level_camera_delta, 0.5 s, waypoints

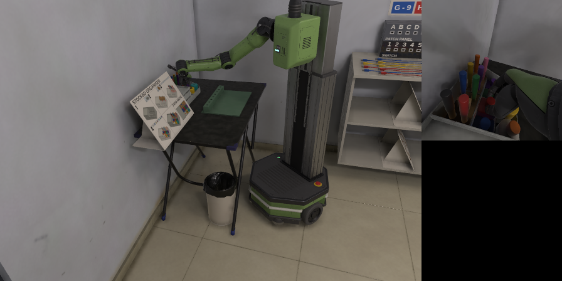R -243 845 2055, -30 94 15, 43 0 90, 14, tips 15 32 124, 24 60 125, 6 61 125, -10 43 56. Base. Camera 1628, -3 53 85, 100 6 0

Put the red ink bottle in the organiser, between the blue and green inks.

R500514500499500501487t503521493i498491497m500490495r500499500 B500500500
